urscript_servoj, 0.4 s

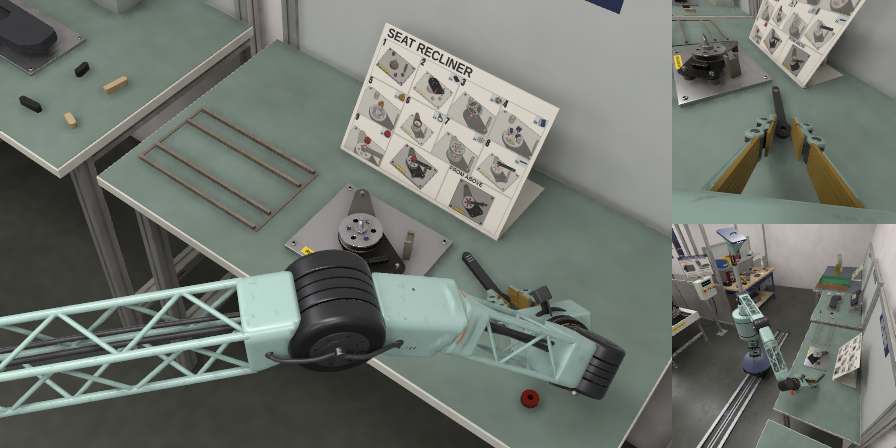R joints 70 82 45 58 70 57, 630 -889 909, 74 30 -60, 38 -92 0, 30. Torso joints 294. Base. Camera -339 -709 2242, 63 10 -77, 16 -99 0
servoj([1.2301, 1.4398, 0.7810, 1.0054, 1.2300, 1.0025])
rq_move(211)
set_torso([0.294])
set_base([0.000, 0.000, 0.0000])

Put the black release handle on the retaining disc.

servoj([1.2177, 1.3953, 0.7990, 0.9491, 1.2316, 0.9720])
rq_move(227)
set_base([0.000, 0.000, -0.0002])
